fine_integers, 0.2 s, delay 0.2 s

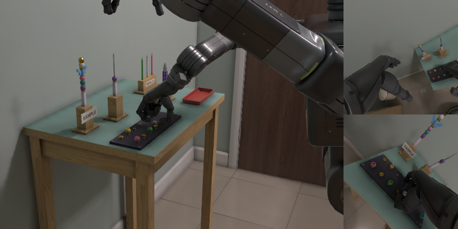R 510 -132 16, 0 0 -100, 99 10 0, 13, tips 17 27 106, 17 67 108, 7 44 74, -10 40 66, -21 39 59. L 501 54 377, 0 0 -100, -100 0 0, 96, tips 15 12 123, 21 -106 124, 4 -106 125, -13 -107 122, -28 -104 102. Camera 155 1012 507, 24 -90 -36, -96 -26 1
50997,-13158,1626,-21011,-23334,-44,1344,1740,2678,10629,1748,6693,10793,658,4352,7380,-960,4006,6575,-2104,3908,5946,50147,5382,37673,22221,-22184,-39,9600,1505,1200,12308,2108,-10564,12424,400,-10619,12530,-1252,-10690,12154,-2813,-10437,10222

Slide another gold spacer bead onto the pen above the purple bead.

50998,-13139,654,-21035,-23326,-68,1314,1734,2717,10626,1747,6671,10796,660,4353,7390,-963,4011,6575,-2097,3921,5983,50154,5359,37672,22220,-22192,-21,9600,1505,1200,12308,2108,-10565,12424,400,-10619,12530,-1252,-10690,12154,-2813,-10437,10222
